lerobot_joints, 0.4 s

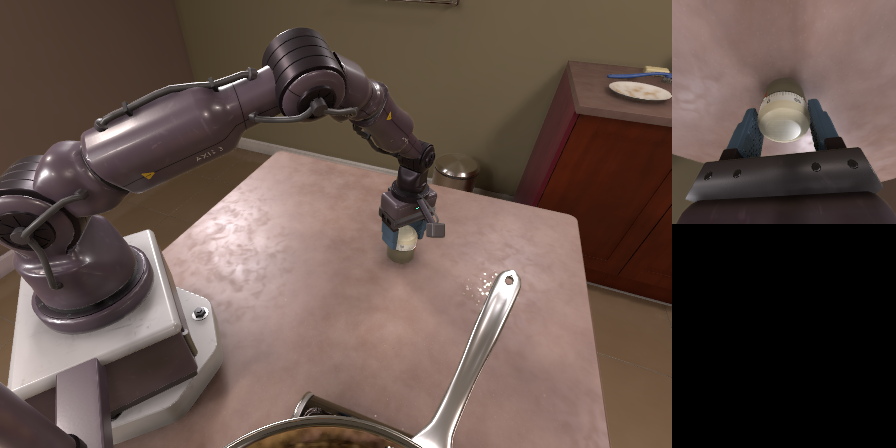R joints 18 65 28 75 -35 49 -68, 503 -16 57, 0 0 -100, -100 5 0, 56. Camera 113 -407 536, 39 66 -64, 86 -51 0
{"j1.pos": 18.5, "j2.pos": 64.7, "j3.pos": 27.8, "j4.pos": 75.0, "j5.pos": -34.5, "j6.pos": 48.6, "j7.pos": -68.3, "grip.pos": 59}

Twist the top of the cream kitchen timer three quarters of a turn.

{"j1.pos": 12.3, "j2.pos": 64.6, "j3.pos": 17.2, "j4.pos": 74.9, "j5.pos": -22.7, "j6.pos": 44.0, "j7.pos": -27.8, "grip.pos": 49}
